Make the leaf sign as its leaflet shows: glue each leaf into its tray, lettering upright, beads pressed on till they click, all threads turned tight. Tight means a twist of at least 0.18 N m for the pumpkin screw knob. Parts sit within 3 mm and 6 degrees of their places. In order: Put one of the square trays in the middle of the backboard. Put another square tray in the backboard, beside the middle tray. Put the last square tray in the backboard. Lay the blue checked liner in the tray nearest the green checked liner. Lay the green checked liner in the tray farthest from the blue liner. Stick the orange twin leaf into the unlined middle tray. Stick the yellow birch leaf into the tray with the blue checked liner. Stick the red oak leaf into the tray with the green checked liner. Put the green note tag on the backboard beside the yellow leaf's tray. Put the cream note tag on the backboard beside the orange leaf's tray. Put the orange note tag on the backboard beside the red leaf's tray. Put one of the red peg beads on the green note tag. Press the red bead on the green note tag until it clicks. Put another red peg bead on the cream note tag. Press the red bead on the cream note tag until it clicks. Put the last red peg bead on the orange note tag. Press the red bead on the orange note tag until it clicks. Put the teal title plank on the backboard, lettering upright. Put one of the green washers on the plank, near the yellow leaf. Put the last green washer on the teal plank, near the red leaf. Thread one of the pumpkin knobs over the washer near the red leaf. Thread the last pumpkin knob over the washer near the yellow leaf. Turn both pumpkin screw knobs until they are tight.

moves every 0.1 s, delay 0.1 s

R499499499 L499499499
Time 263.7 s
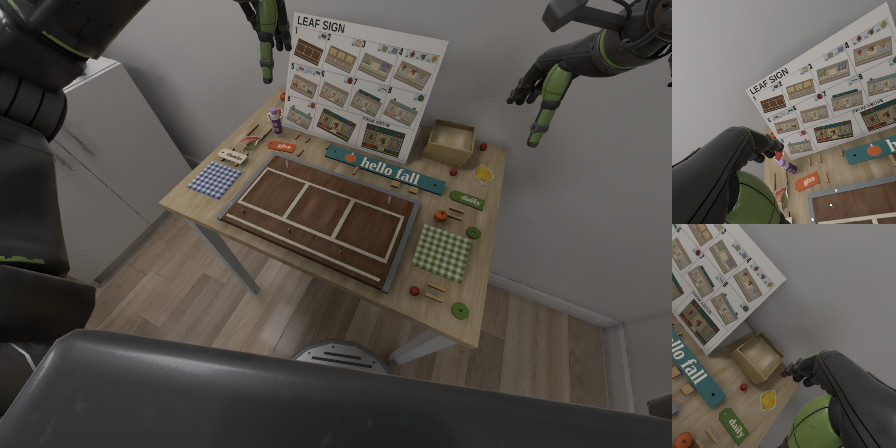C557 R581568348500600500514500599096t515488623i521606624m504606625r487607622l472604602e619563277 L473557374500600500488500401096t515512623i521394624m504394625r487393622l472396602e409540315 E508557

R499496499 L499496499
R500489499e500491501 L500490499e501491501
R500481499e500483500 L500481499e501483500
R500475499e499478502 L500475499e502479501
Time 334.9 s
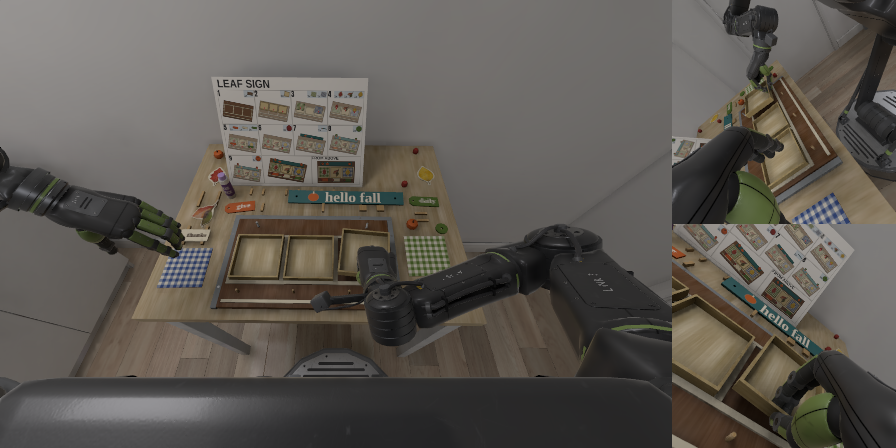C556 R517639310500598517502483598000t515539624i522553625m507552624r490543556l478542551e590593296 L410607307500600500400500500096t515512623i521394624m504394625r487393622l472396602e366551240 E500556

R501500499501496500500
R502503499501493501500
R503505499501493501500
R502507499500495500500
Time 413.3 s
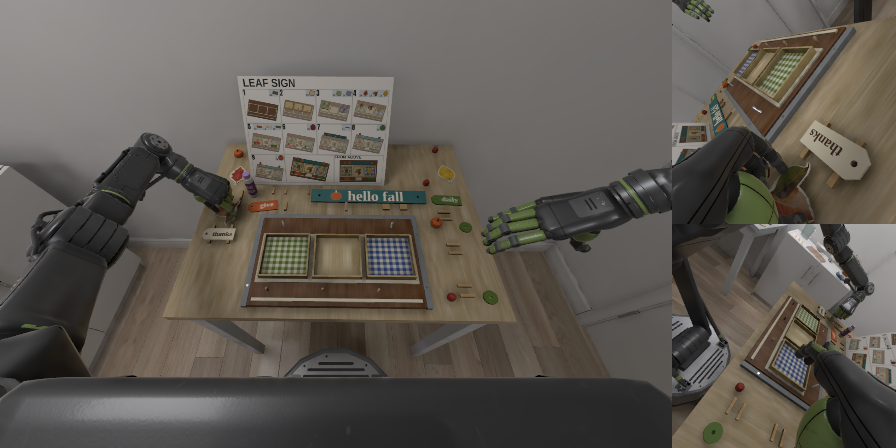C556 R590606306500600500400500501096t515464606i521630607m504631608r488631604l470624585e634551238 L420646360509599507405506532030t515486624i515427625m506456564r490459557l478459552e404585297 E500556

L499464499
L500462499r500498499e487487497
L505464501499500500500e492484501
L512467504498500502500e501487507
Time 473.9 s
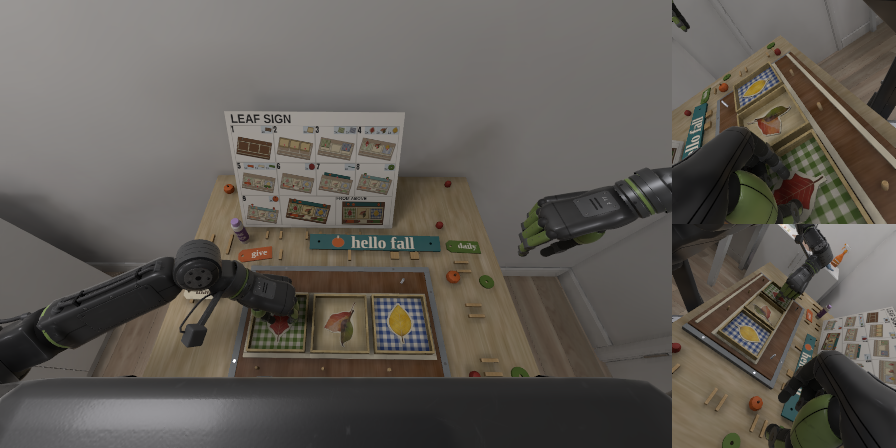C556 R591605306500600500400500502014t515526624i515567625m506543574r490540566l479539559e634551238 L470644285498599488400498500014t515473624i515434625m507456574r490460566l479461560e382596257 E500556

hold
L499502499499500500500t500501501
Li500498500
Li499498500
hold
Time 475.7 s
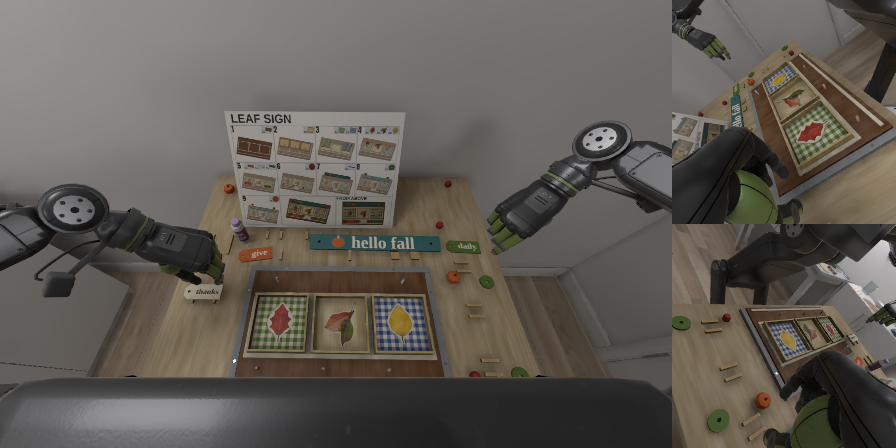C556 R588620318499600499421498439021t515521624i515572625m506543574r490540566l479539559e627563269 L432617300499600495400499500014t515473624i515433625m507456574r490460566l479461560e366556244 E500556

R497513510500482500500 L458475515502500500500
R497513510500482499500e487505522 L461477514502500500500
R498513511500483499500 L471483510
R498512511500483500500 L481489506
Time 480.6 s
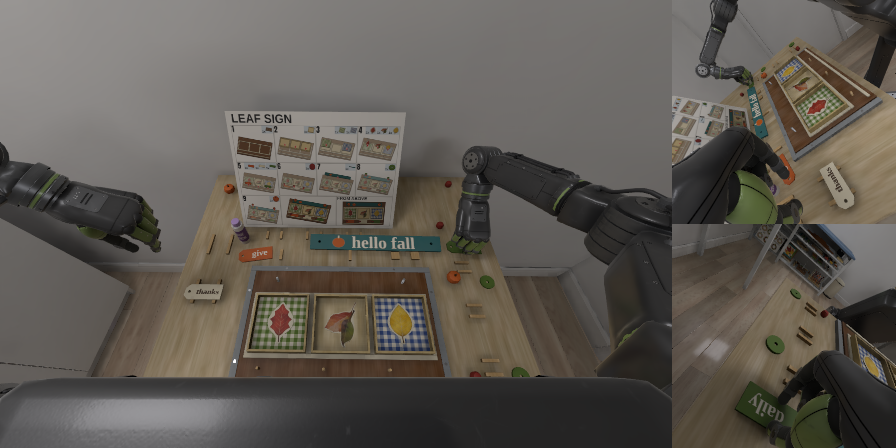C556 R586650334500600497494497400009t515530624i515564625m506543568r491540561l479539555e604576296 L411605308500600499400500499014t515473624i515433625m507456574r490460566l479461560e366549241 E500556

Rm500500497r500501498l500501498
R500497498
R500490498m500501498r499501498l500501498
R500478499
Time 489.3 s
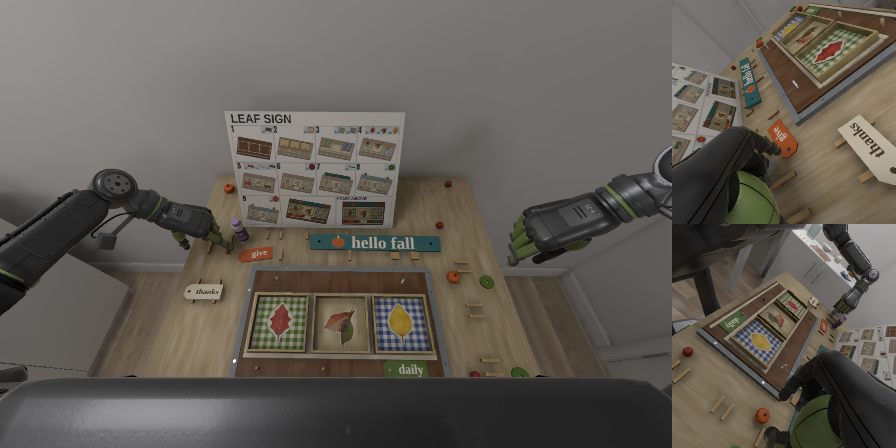C556 R589606304501600499400501496018t515523624i516570626m506543574r490540566l479539559e634551239 L419642329501600499400501500068t515509624i515397625m507456574r490460566l479461560e377585262 E500556

R508495505501506501500
hold
hold
hold
hold
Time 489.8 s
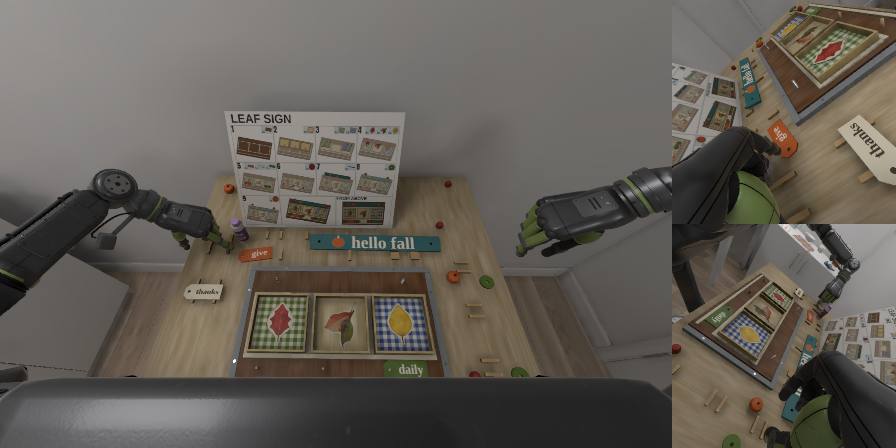C556 R591605306500600500400500501018t515523624i516570626m506543574r490540566l479539559e634550238 L419642329501600499400501500068t515509624i515397625m507456574r490460566l479461560e377585262 E500556

hold
R498499499 L499499500
hold
hold
L500499499
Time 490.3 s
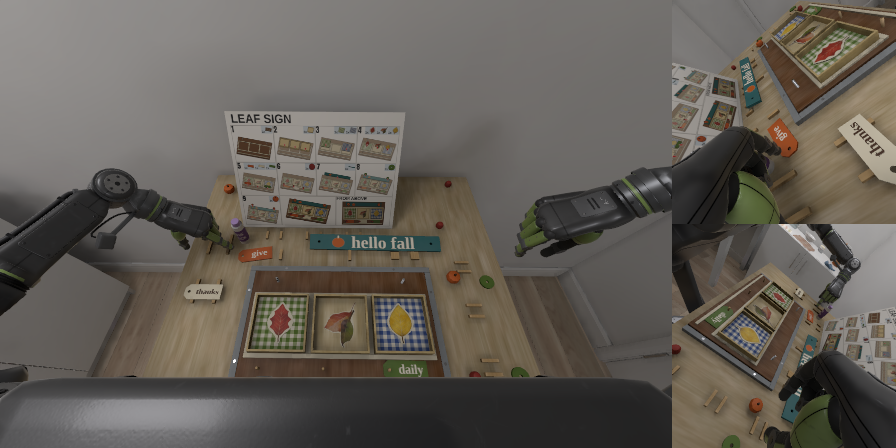C556 R590605306500600500400500501018t515523624i516570626m506543574r490540566l479539559e634550238 L419642329501600499400501500068t515509624i515397625m507456574r490460566l479461560e377585262 E500556

hold
B499500500
B491500500
B476499500
B462498500
B454498500
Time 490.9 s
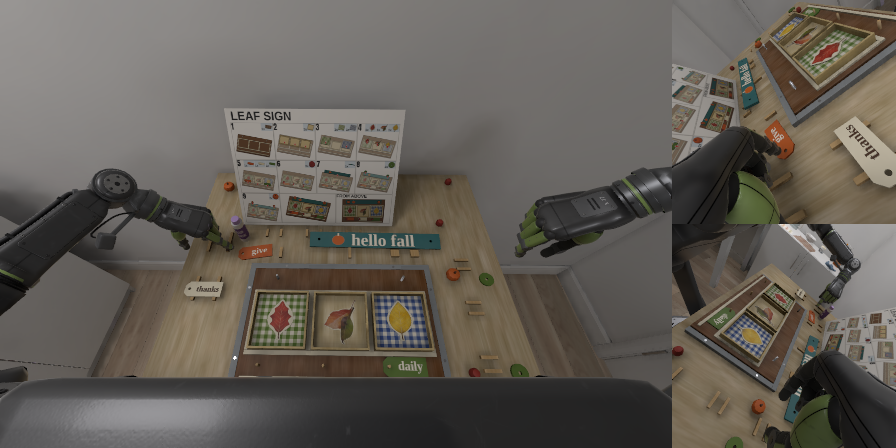C556 R590605304500600499400500501018t515523624i516570626m506543574r490540566l479539559e635550231 L419643327501600498400501500068t515509624i515397625m507456574r490460566l479461560e377584255 E500556

B453498500
B459498500
B474498500
B490499500
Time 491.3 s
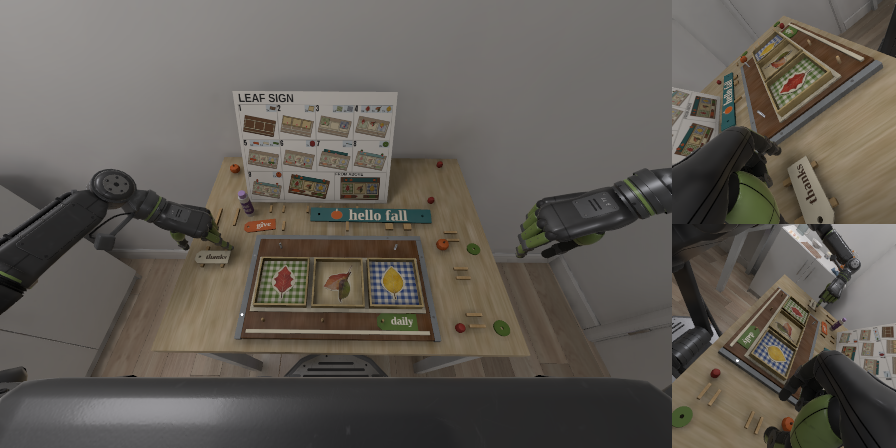C555 R590604307500600501400500501018t515523624i516570626m506543574r490540566l479539559e634550240 L419642330501600500400501500068t515509624i515397625m507456574r490460566l479461560e377585264 E500556

hold
hold
hold
R500497494
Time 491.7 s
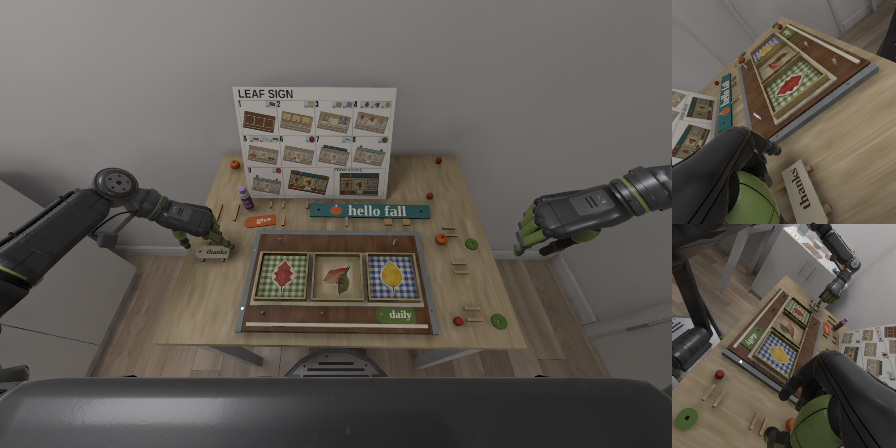C556 R590605305500600499400500501018t515523624i516570626m506543574r490540566l479539559e634550237 L419643329501600499400501500068t515509624i515397625m507456574r490460566l479461560e377585260 E500556

hold
hold
hold
hold
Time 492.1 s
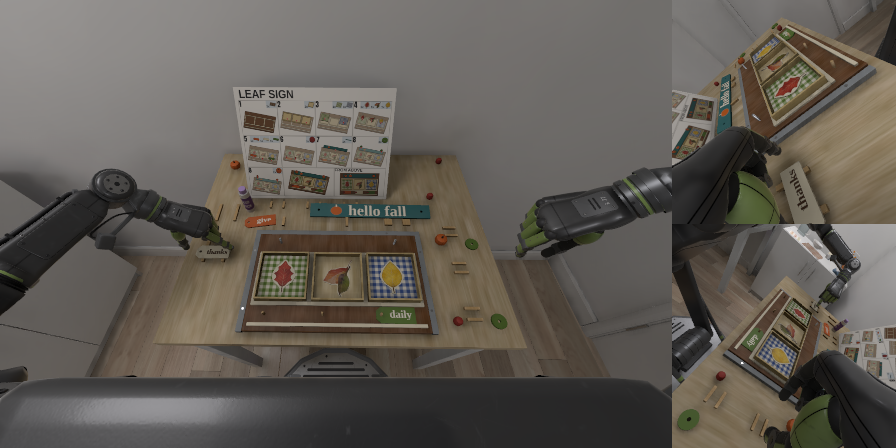C556 R590604306500600500400500501018t515523624i516570626m506543574r490540566l479539559e634550239 L419642329501600499400501500068t515509624i515397625m507456574r490460566l479461560e377585262 E500556

hold
L499508500
L499517500
L500518500
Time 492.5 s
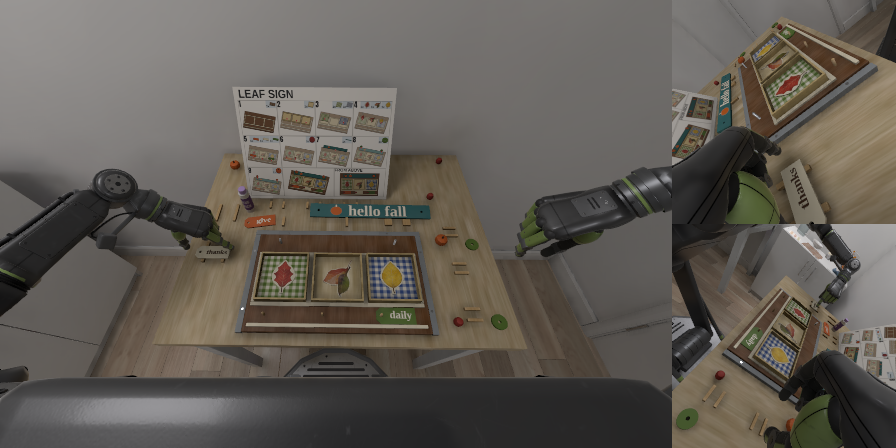C556 R590604306500600500400500501018t515523624i516570626m506543574r490540566l479539559e634550238 L419645329501600499400501500068t515509624i515397625m507456574r490460566l479461560e378587262 E500556

L500513500
L500507499
hold
hold
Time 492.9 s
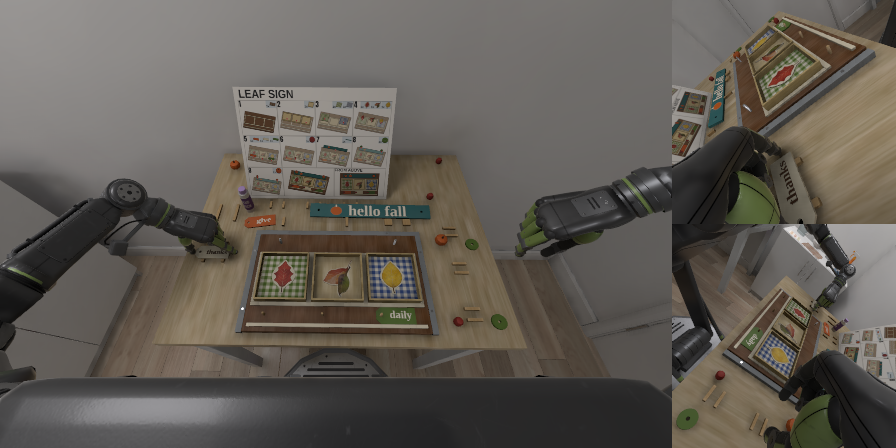C556 R590604306500600500400500501018t515523624i516570626m506543574r490540566l479539559e634550238 L419650329501600499400501500068t515509624i515397625m507456574r490460566l479461560e379588262 E500556

L499499499
Lt501493501i500506501
hold
Lt500494500i500506500
Lt499500500i500501500
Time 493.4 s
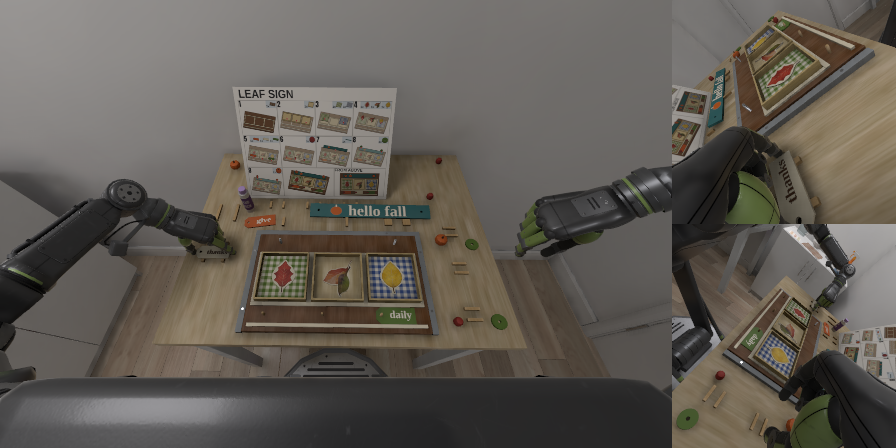C556 R590604306500600500400500501018t515523624i516570626m506543574r490540566l479539559e634550238 L419650329501600499400501500059t515504625i515402626m507456574r490460566l479461560e379588262 E500556

Lt500496501i500504501m500500499r500500499l500500499
Lt500491502i500508502m500500497r500500497l501500497
hold
Li500508501m500500497r500500497l501500497
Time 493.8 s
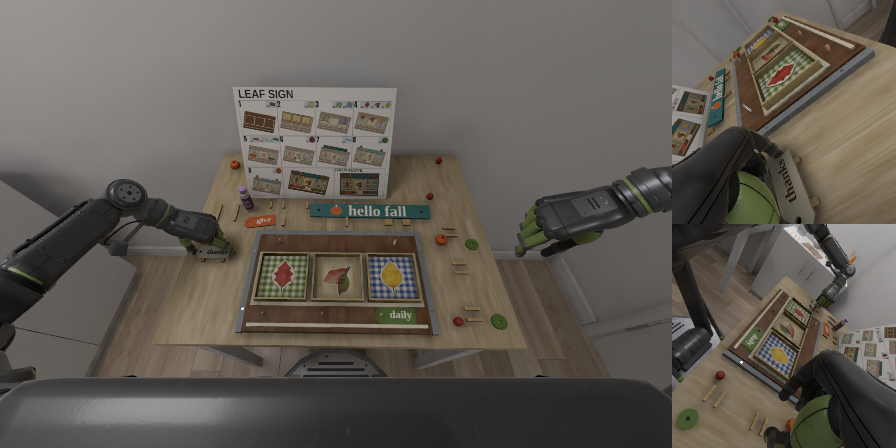C556 R590604306500600500400500501018t515523624i516570626m506543574r490540566l479539559e634550238 L419650329501600499400501500058t515503625i515403626m507456572r490460564l479461558e379588262 E500556

L500498499m500500497r500500497
L500494499i500508501m500500497r500500497l500500498
L500487499m500500497r500500497l500500498
L500477499
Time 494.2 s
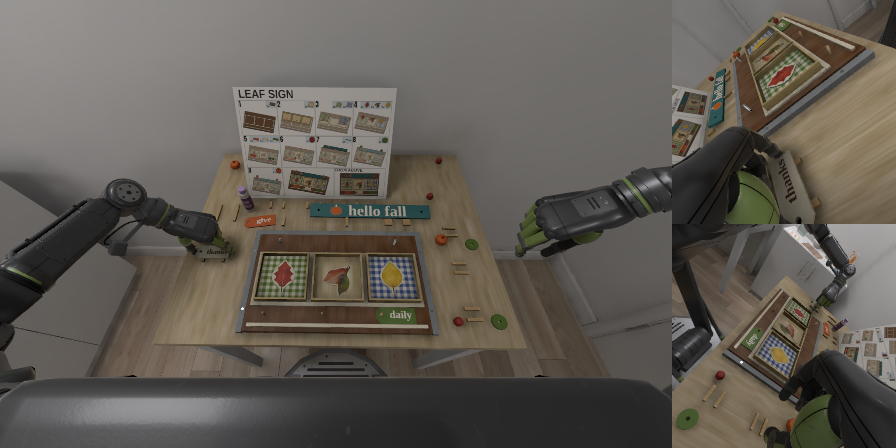C556 R590604306500600500400500501018t515523624i516570626m506543574r490540566l479539559e634550238 L419649329501600499400501500058t515503625i515404626m507456569r490460561l479461555e378587262 E500556

L503469498m500500497r500499497l500499498
L514471492
L526479486m500500497r500499498l500499498
L537489480
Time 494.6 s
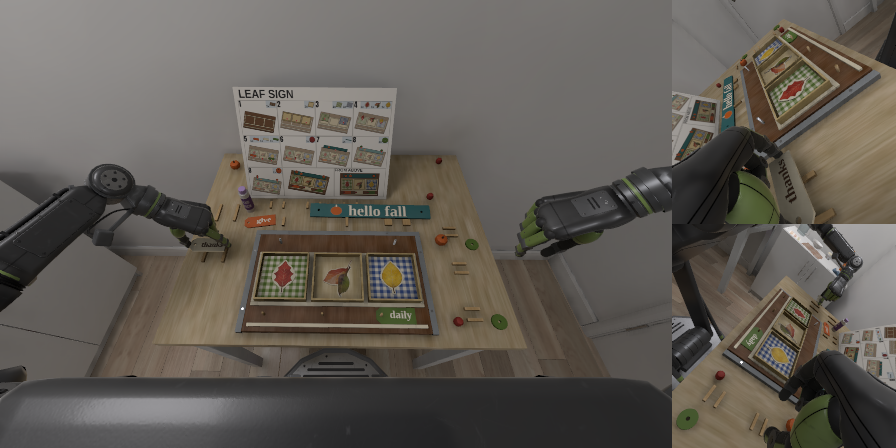C556 R590604306500600500400500501018t515523624i516570626m506543574r490540566l479539559e634550238 L423637327501600499400501500058t515503625i515404626m507456565r490459558l478460553e376583261 E500556

L546496476
L549500475m500499498r500499499l500499499
L549500475
L549499475
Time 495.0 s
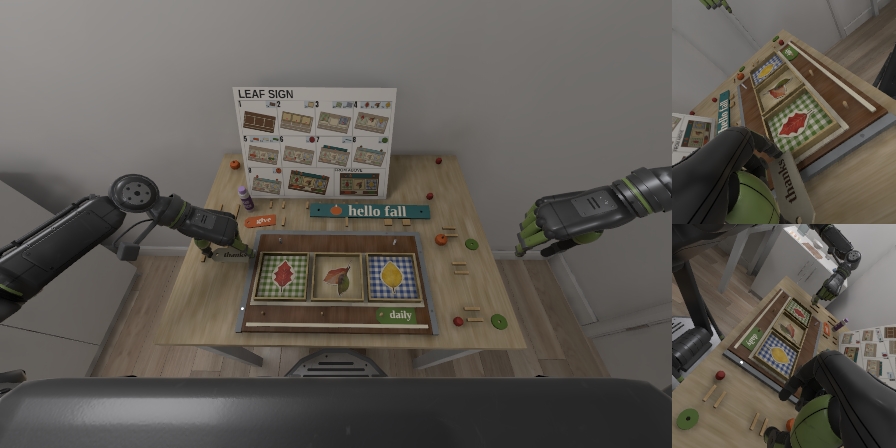C556 R590604306500600500400500501018t515523624i516570626m506543574r490540566l479539559e634550238 L443636318501600499400501500058t515503625i515404626m507456563r490459557l478459551e377586260 E500556

L549499474t501492501r499498499
L549499475
L548499475
L547499475
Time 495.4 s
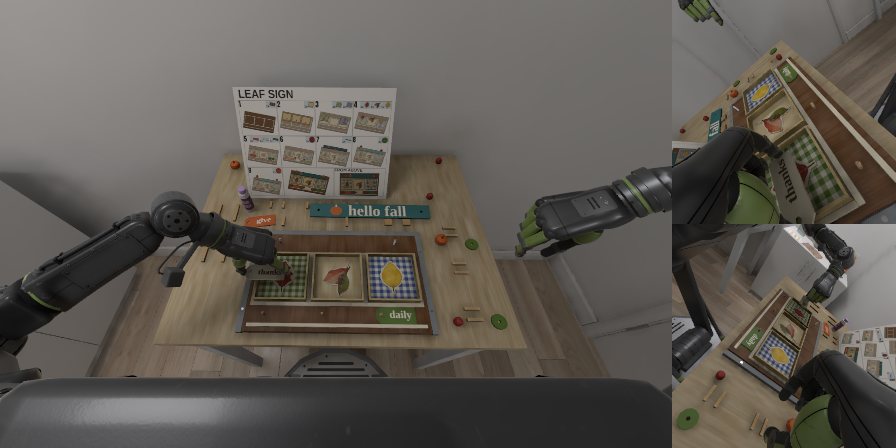C556 R590604306500600500400500501018t515523624i516570626m506543574r490540566l479539559e634550238 L465636307501600499400501500058t515503625i515404626m507455562r490457556l478458551e384595264 E500556

L548498475
L549498476501500499500
L547500476
L544504477
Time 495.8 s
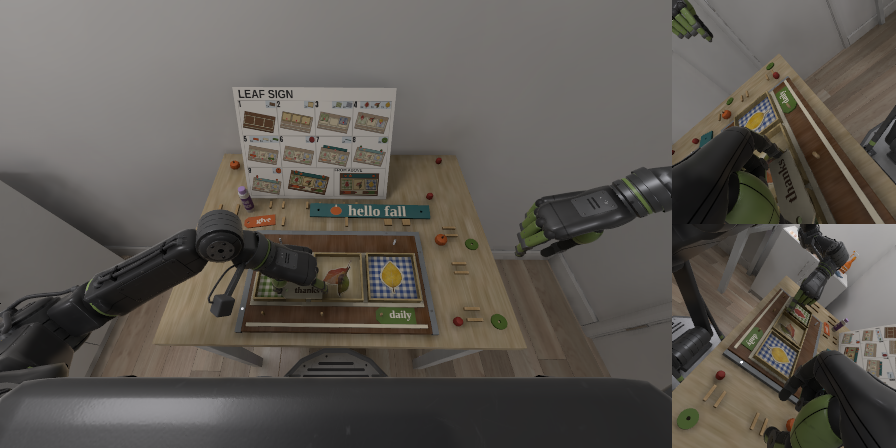C556 R590604306500600500400500501018t515523624i516570626m506543574r490540566l479539559e634550238 L487636296501600500400501500058t516503625i515404626m507455562r490457556l478458551e397606271 E500556

L538509480
L522514487
L508517495
L500511499
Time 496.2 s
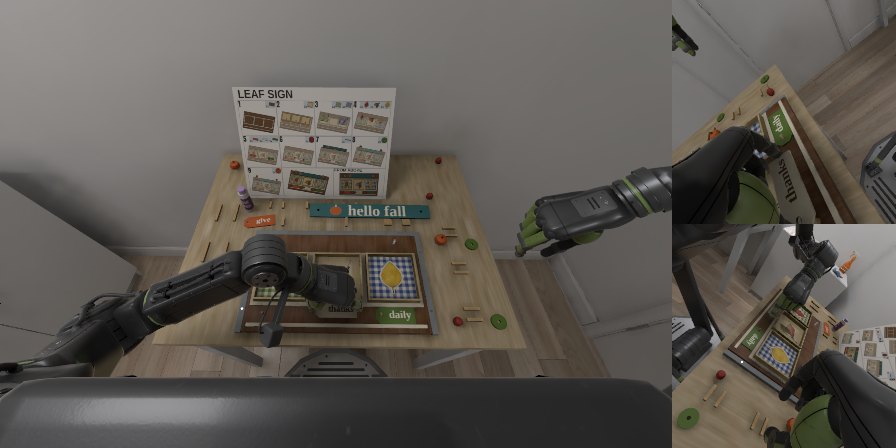C556 R590605306500600500400500501018t515523624i516570626m506543574r490540566l479539559e634550238 L500641289501600500400501500058t516503625i515404626m507455562r490457556l478458551e406613271 E500556

hold
L499500499
hold
L499500499
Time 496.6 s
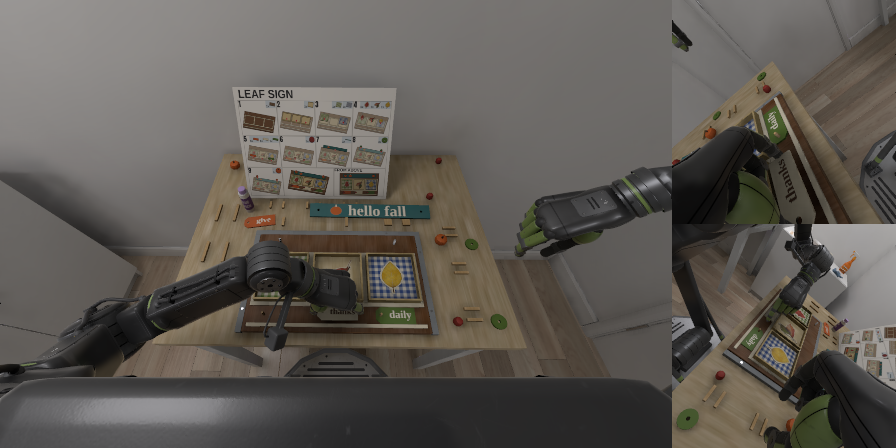C556 R590604306500600500400500501018t515523624i516570626m506543574r490540566l479539559e634550238 L501643289501600500400501500058t516503625i515404626m507455562r490457556l478458551e406613270 E500556

L498502499
L497504499499500501500t499492501
L498504499
L499503499
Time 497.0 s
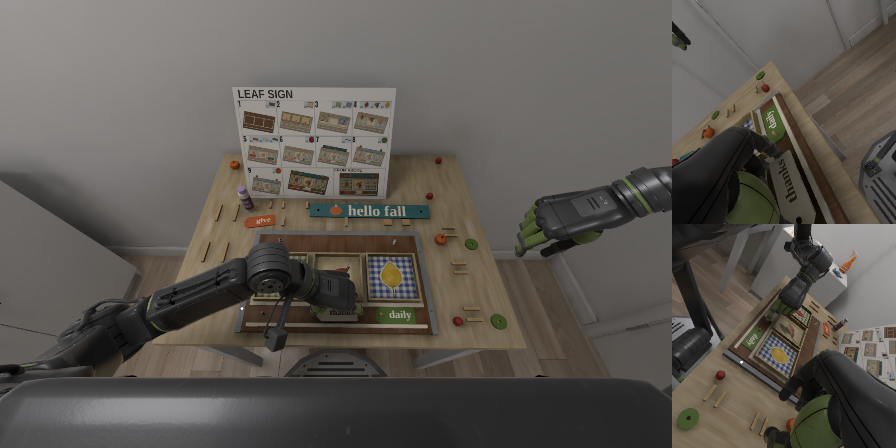C556 R590604306500600500400500501018t515523624i516570626m506543574r490540566l479539559e634550238 L500644289500600499400500500058t515503625i515404626m507455562r490457556l478458551e406614270 E500556

L499502499
L499502499
hold
L499500500
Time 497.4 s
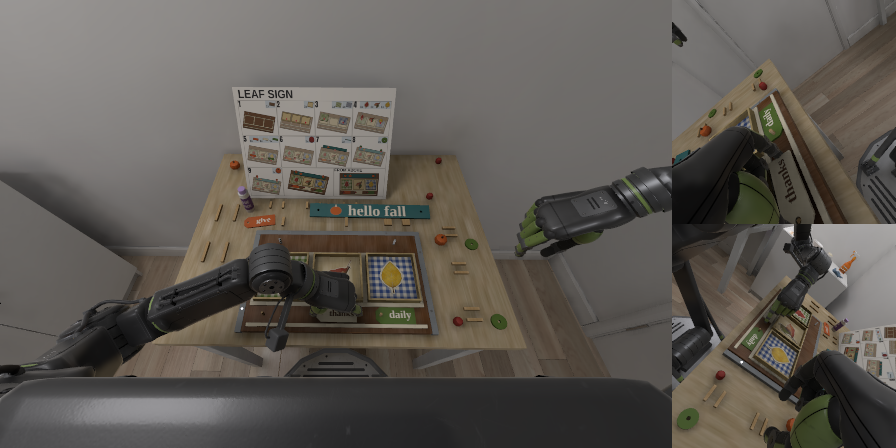C556 R590604306500600500400500501018t515523624i516570626m506543574r490540566l479539559e634550238 L500646289500600499400500500058t515503625i515404626m507455562r490457556l478458551e406614269 E500556

hold
hold
L499502500
L499504500501501500500
hold
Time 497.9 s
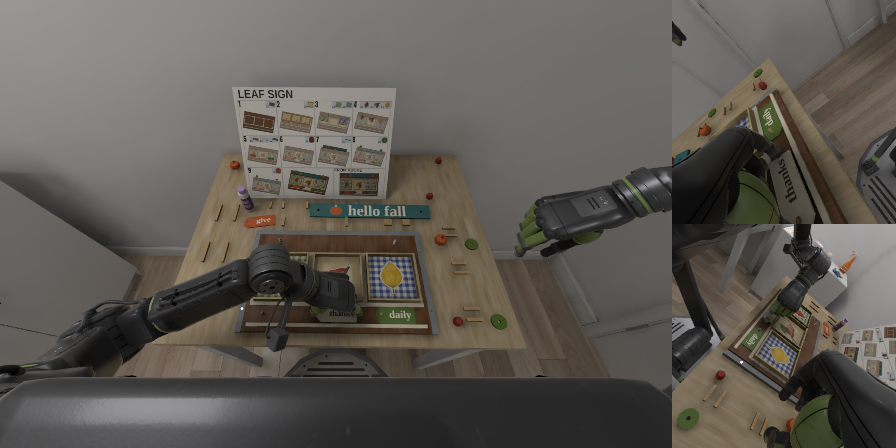C556 R590604306500600500400500501018t515523624i516570626m506543574r490540566l479539559e634550238 L500647289500600499400500500058t515503625i515404626m507455562r490457556l478458551e406614269 E500556

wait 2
Lt500496501i500504501
Lt500501500i500501500
Lt500502500i500498500
Lt500503500i500496500
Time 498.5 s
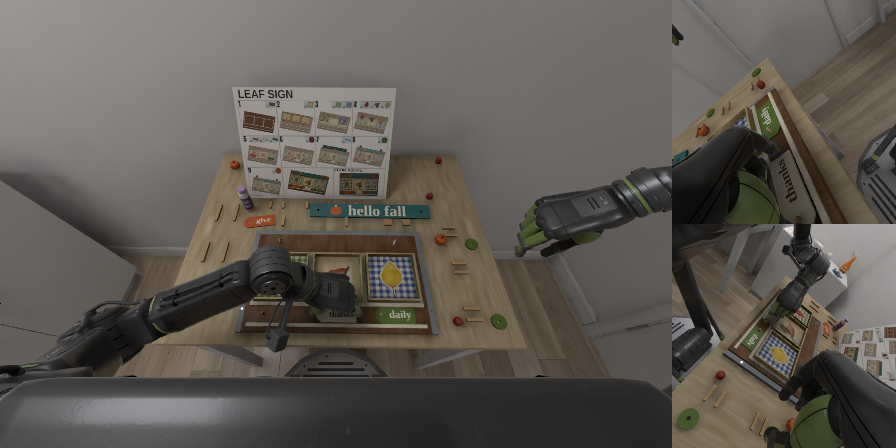C556 R590604306500600500400500501018t515523624i516570626m506543574r490540566l479539559e634550238 L500647289500600500400500501061t515505625i515403626m507455562r490457556l478458551e406614269 E500556

hold
Li500499500
hold
Lt500501500
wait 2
L499495499
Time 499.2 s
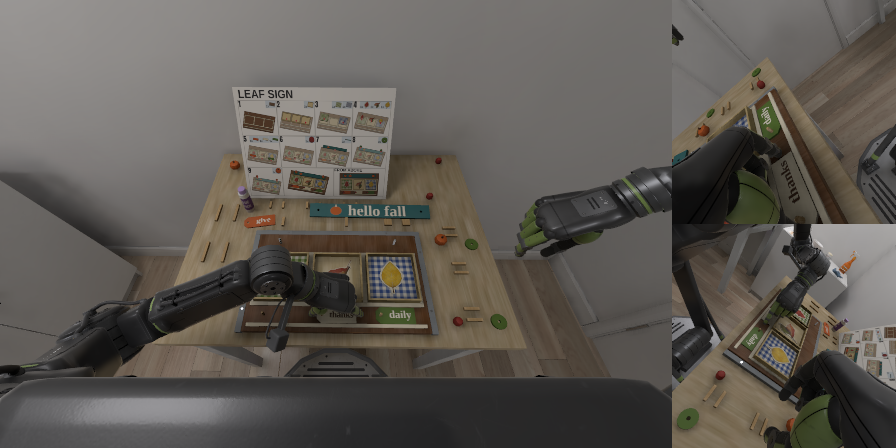C556 R590604306500600500400500501018t515523624i516570626m506543574r490540566l479539559e634550238 L500647289500600500400500501065t515507625i515400625m507455562r490457556l478458551e406614269 E500556

L499487499
L495480503500503500500i500499500m500501504r500501502l500501501
L489478509500508500500m500502507r500502506l501502505
L483484516500512500500t500501500i500498500m500501509r500501504l500501503
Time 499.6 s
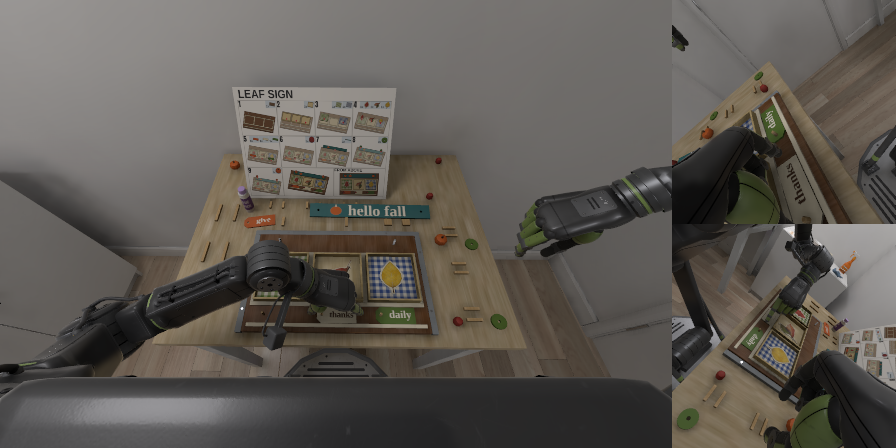C556 R590604306500600500400500501018t515523624i516570626m506543574r490540566l479539559e634550238 L499641291500600500400500504065t515507624i515400625m507456565r490458557l478459552e405611274 E500556

L478494521499516500500r501503504l501502503
L475498524499518500500m500499504r500502504l501502503
L475499524500518500500m500500502
L475499523500519499500m500500502r500500502
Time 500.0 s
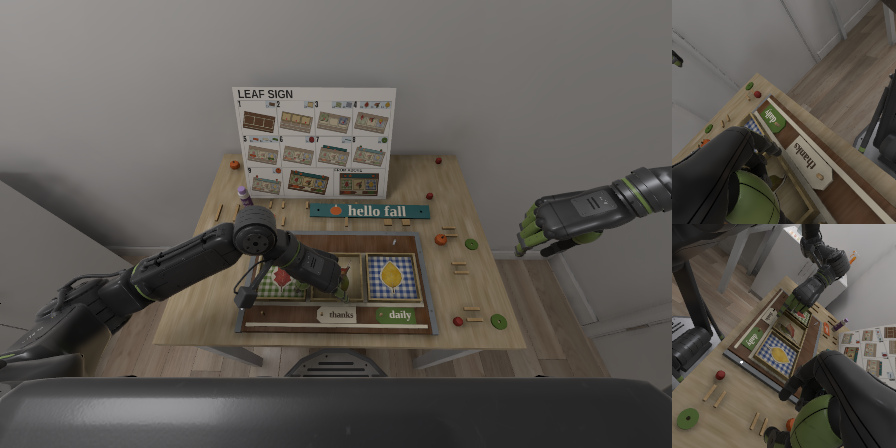C556 R590604306500600500400500501018t515523624i516570626m506543574r490540566l479539559e634550238 L489638300500600499404500528066t515508624i515398625m507456573r490461563l479462557e400603279 E500556

L475499523500519499500r500500502l500500501
L475499523500518500500r500499502
L475499524500518500500l500499501
L476499524500519500500
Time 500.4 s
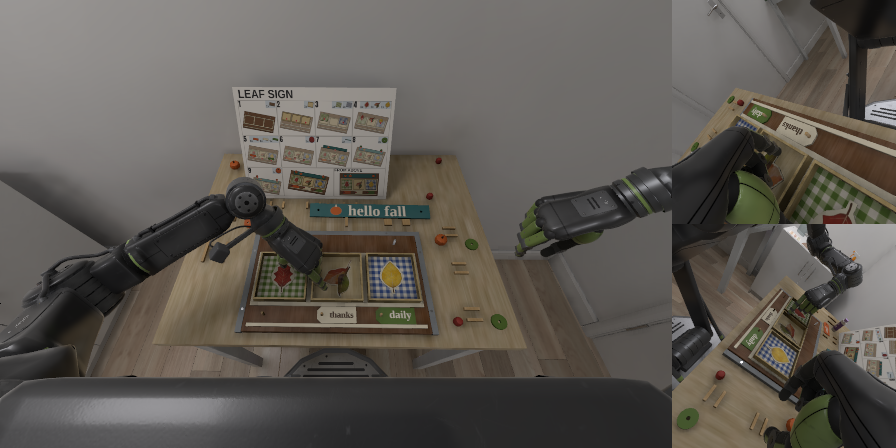C556 R590604306500600500400500501018t515523624i516570626m506543574r490540566l479539559e634550238 L478638311501600499416501554066t515508624i515398625m507457574r490460566l478462558e400598285 E500556

L476499524500519500500l500499501
L475499523500519500500
L475499523500518501500
L475499523500518501500
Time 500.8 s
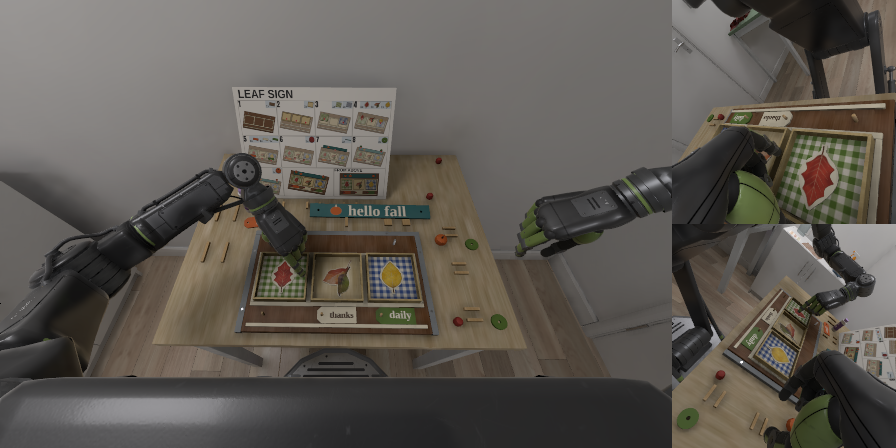C556 R590605305500600500400500501018t515523624i516570626m506543574r490540566l479539559e634550238 L468638321501600498435502576066t515508624i515398625m507457574r490460566l478461559e404593291 E500556

L476499523500519500500e509483518
L475499523500519500500e507476520
L475499524500518500500e508473521
L476500523501518500500e509474519
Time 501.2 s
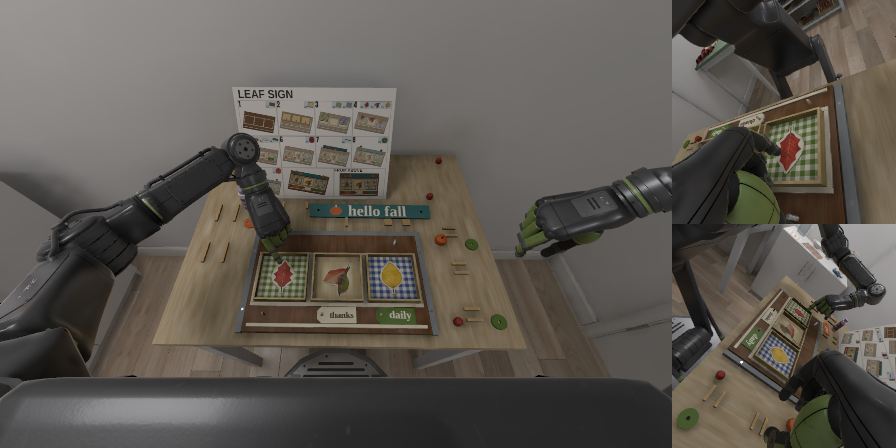C556 R590605305500600500400500501018t515523624i516570626m506543574r490540566l479539559e634550238 L457638332500600497459503591066t515508624i515398625m507457574r490460566l478461559e407584300 E500556

L475501523501519500500e513476519
L479506519500515500500e514484514
L488513511500509500500
L495514504501505500500
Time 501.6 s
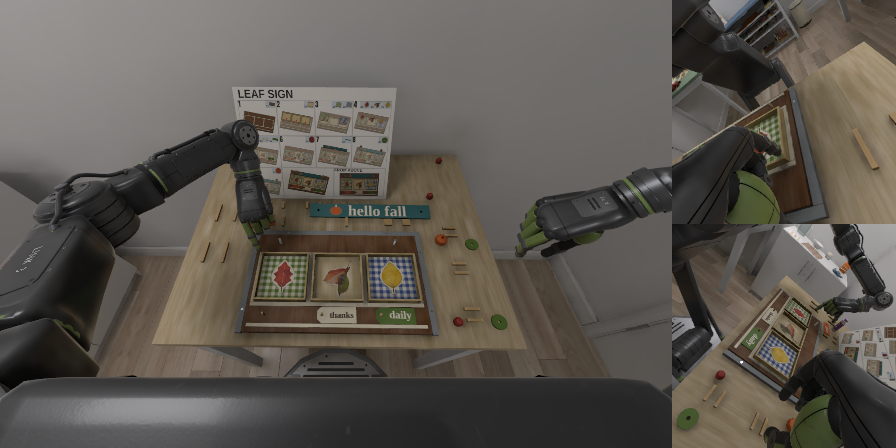C556 R590604305500600500400500501018t515523624i516570626m506543574r490540566l479539559e634550238 L447640341500600497481503598066t515508624i515398625m507457574r490460566l478461559e412578305 E500556

L497507500
hold
hold
hold
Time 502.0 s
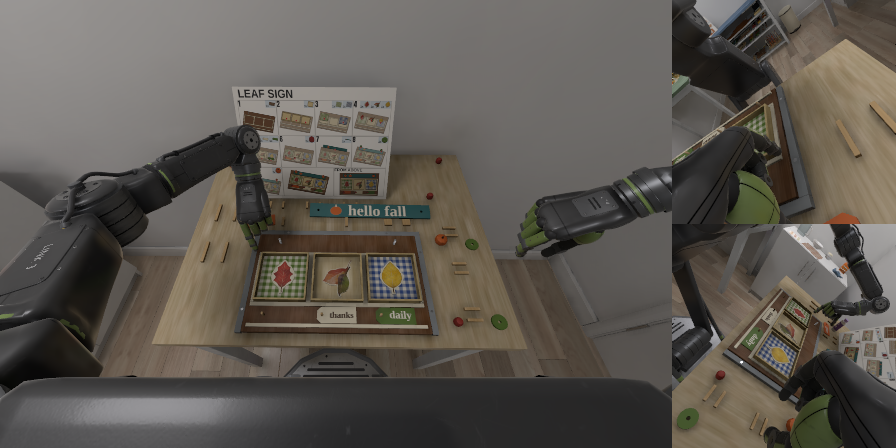C556 R590604305500600500400500501018t515523624i516570626m506543574r490540566l479539559e634550238 L447643342500600497484503599066t515508624i515398625m507457574r490460566l478461559e413578305 E500556

B504500500
B514500500
B526500500
B532501500
